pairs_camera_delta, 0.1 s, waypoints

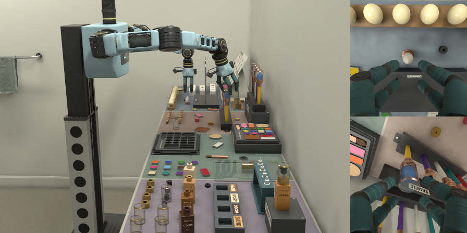R 257 -128 1967, 31 86 41, -44 -25 86, 39, tips 19 -27 131, 19 28 131, -19 26 131, -19 -26 131. L 79 -159 2472, 2 96 27, 7 -27 96, 28, tips 18 22 131, 19 -22 131, -19 -22 131, -19 22 131. Base. Camera 1424, -2 -96 -27

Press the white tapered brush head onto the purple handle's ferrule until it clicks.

R: position x=-12 y=-20 z=-11 rotation rx=+0.0 ry=+0.2 rz=-0.5 grip=-1 thumb thumb_x=+0 thumb_y=+0 thumb_z=+0 index index_x=+0 index_y=-1 index_z=+0 middle middle_x=+0 middle_y=+1 middle_z=+0 ring ring_x=+0 ring_y=+0 ring_z=+0 | L: position x=-1 y=+0 z=+1 thumb thumb_x=+0 thumb_y=+0 thumb_z=+0 index index_x=+0 index_y=+0 index_z=+0 middle middle_x=+0 middle_y=+0 middle_z=+0 ring ring_x=+0 ring_y=+0 ring_z=+0 | base forward=+0 left=+0 turn_left=+0.0
